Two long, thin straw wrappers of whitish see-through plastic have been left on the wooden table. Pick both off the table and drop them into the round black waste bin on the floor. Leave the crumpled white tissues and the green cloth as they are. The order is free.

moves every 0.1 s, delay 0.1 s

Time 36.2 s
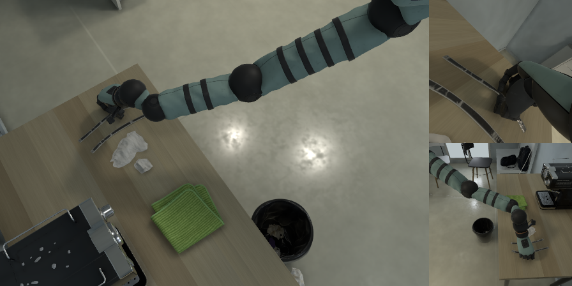C566 R421795402497600496423500563000t516535608i522555609m505544575r489540566l473538560e523732392

R501500501t500503500i500496500
Rt500504500i500495499
R501501500t500504500i500495499
R500501500
Rt500504500i500496499
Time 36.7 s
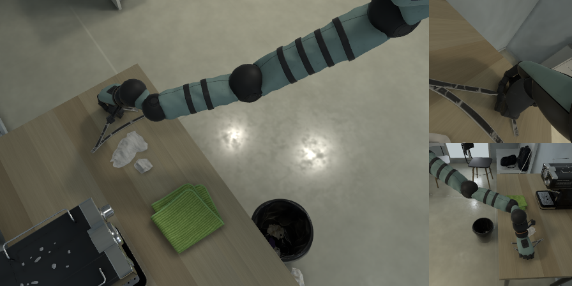C566 R421794403497600496423500563000t515538609i521550610m505544575r489540566l473538560e523732392

Rt500502499i500497498m500500499l500500499
Rt501505498i500495497m500500497r500500497l500500497
hold
Rm500500497r500500497l500500497
Rm500500497r500500497l500500498
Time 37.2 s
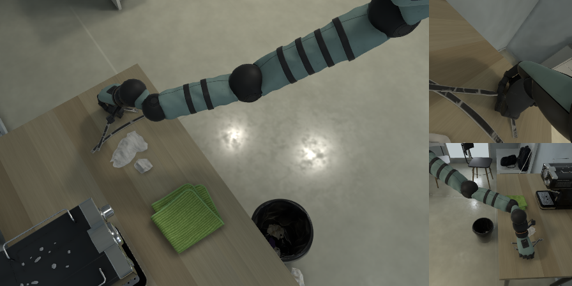C566 R421794403497600496423500563000t515538608i521550610m505544572r489540563l473538557e523732392

R500501500m500500497r500500497l500500498
Rm500500497r500500497l500500498
Rm500500497r500500497l500501498
Rm500500497r500501498l500501498
Rm500500497r500501498
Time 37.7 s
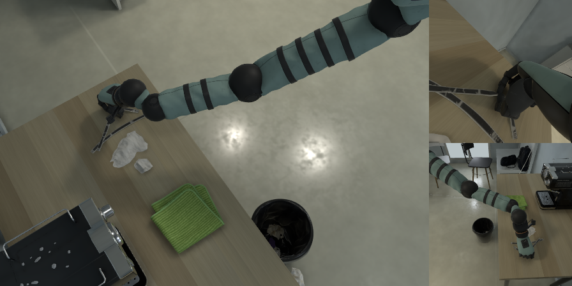C566 R421794403497600496423500563000t515538608i521550610m505544567r488541559l473538553e523732392

R501499500500499501500m500501498r500501499l500501499
R503490500499498503500r500501499
R505481499498496506500l500501499
R508476497497494509500
R512474496496494510500
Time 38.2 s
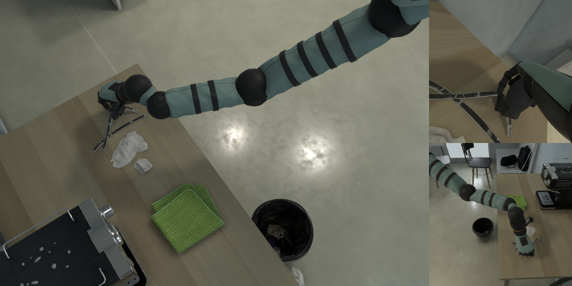C566 R423787402488599493419495559000t515538609i521550610m505545565r488542557l472540552e530743393

R517473494495494511500
R519471492495493512500
R520475492496494511500
R518481494497496509500
R511488496498497505500
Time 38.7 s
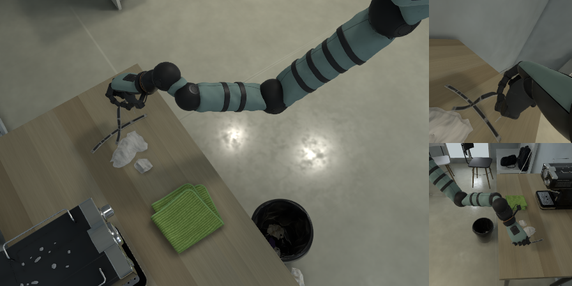C566 R432773398470594483416482551000t515538609i521550610m505545565r488542557l472540552e545758397

hold
R499499499500500501500
hold
hold
hold
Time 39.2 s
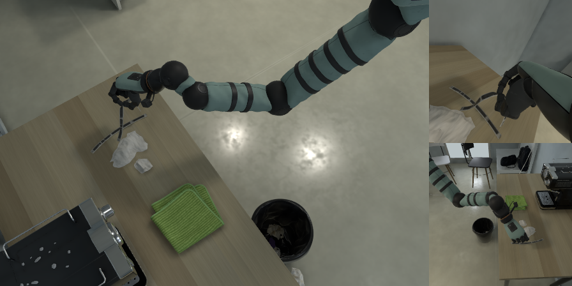C566 R433772397468593482415481550000t515538609i521550610m505545565r488542557l472540552e547759397

hold
hold
R509493497499498503500
R520485493497496508500
R533481488496495511500
R542479484496494514500
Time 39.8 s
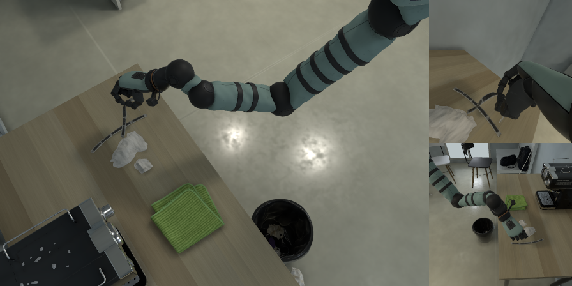C566 R439767395462590478415475547000t515538609i521550610m505545565r488542557l472540552e556765399

R547483482496494514500
R551489483496494512500
R552493484496494511500
R552496484497494510500
R552499484497494508500
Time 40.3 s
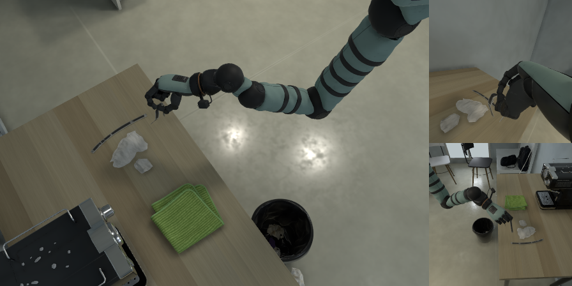C566 R465759386445577467418458540000t515538609i521550610m505545565r488542557l472540552e588777405

R551501485497493507500
R551503486497493506500
R551506486497493505500
R550508486497492503500
R550511487498491501500
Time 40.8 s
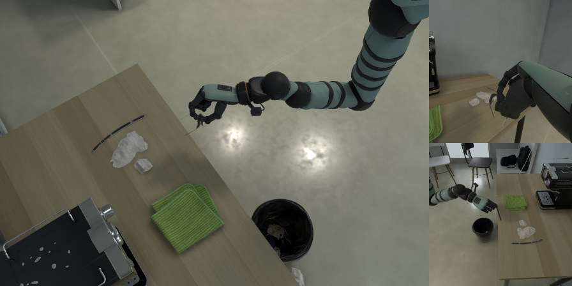C566 R494761378441568456419451532000t515538609i521550610m505545565r488542557l472540552e621776415

R548516488499491500500
R547520488499491499500
R544525488499491497500
R541529488499491496500
R537533487499492495500
